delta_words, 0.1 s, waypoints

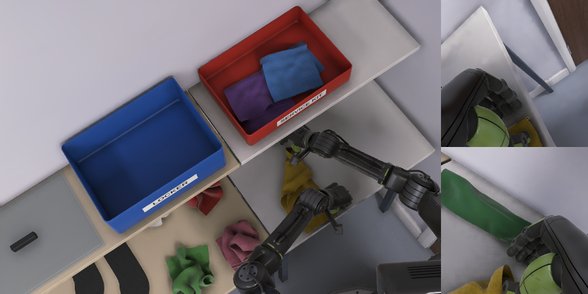R 36 1904 755, -20 98 -3, -57 -9 81, 30, tips 15 24 124, 21 69 125, 4 69 126, -13 70 122, -27 71 109. L 179 1908 540, -7 100 -5, -84 -9 -54, 29, tips 15 -25 124, 21 -69 125, 4 -69 125, -13 -69 122, -28 -71 109. Base. Camera 1932, -9 92 37, 100 10 0

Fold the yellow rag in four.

R right 2 up 19 away 2 tipaway 0 open 1t500500500i500500500m500500500r500500500l500499500 L left 4 up 19 near 2 tipaway 0 open 1t500500500i499500500m500499500r500500500l500501500 B500500500
